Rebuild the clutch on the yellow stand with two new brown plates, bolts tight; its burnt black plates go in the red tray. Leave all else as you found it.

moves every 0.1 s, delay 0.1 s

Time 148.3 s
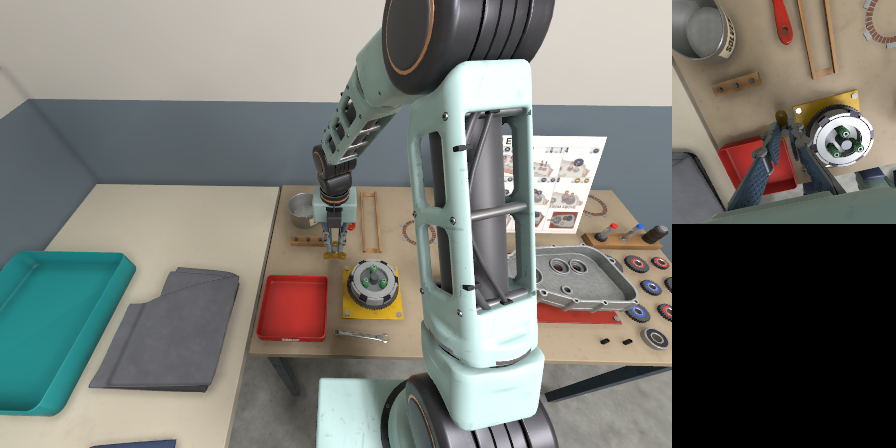C551 R494658367500600499600500496015e518519319

R482541513
R491535507
R497526503
R500516501
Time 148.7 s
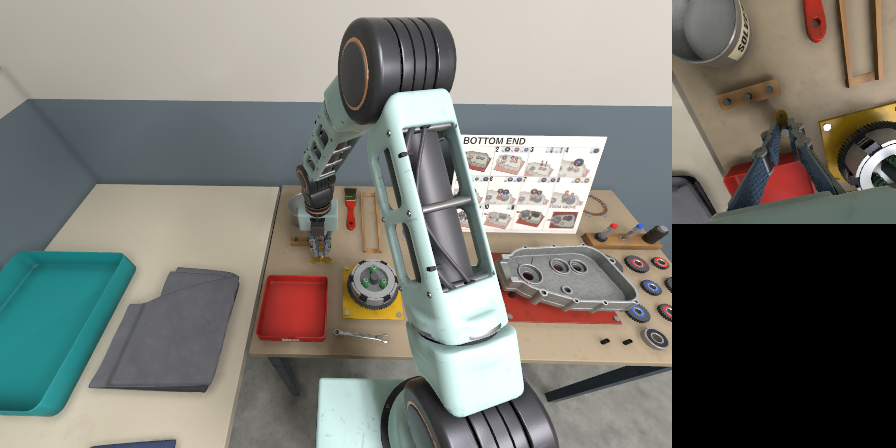C551 R485676372499600499600501496015e510534331

R501510500501500500500
R500504500
hold
hold
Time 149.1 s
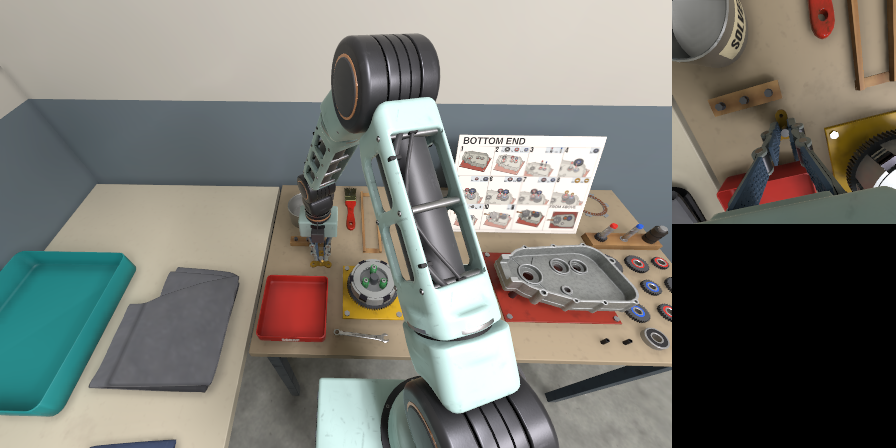C551 R485680373499600500600501496015e509535332

hold
R500500500500500500510
R500500500500500500508
hold
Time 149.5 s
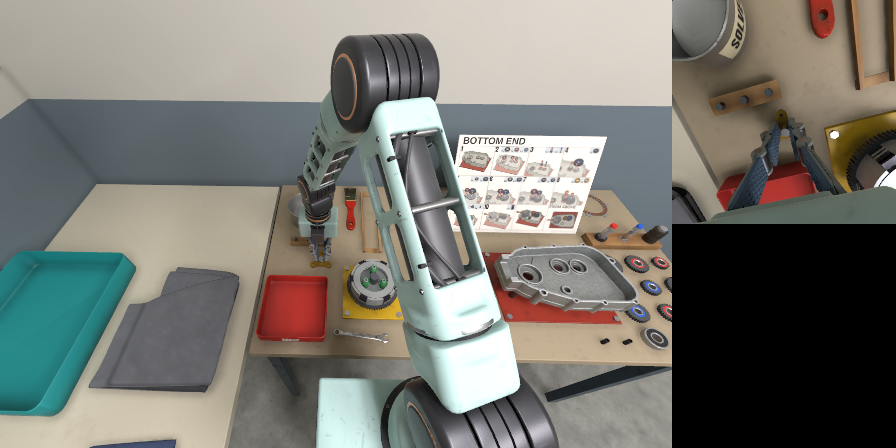C551 R485680373499600500600501496021e509535332

hold
hold
hold
R500490500500500500540
R501479499500500500540
